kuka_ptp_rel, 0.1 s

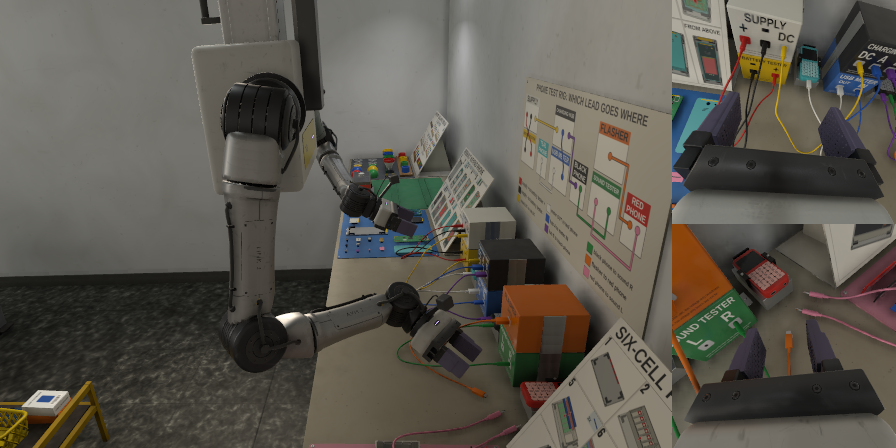R joints -10 15 -33 103 -57 -70 -96, 394 -222 71, 73 -52 -44, -58 -82 0, 50. L joints -4 62 -60 131 -46 -62 -83, 325 277 167, 90 -1 -43, -1 -100 0, 94. Torso joints 528. Base. Camera 219 -995 681, -8 93 -37, 100 6 -6

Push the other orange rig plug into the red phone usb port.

R: PTP_REL {A1 0.30, A2 -0.25, A3 0.26, A4 -0.57, A5 0.03, A6 -0.01, A7 0.42}
